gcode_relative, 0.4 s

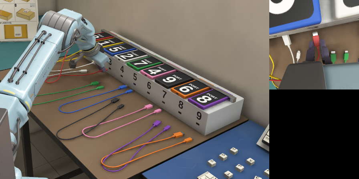R 794 -193 39, 29 -36 -88, -78 -63 0, 14. Base. Camera -579 -297 679, 88 -3 -47, 0 -100 6

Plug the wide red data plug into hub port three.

G91 G1 X6.7 Y-11.0 Z0.4 A0.1 B0.0 C0.5 S0.0
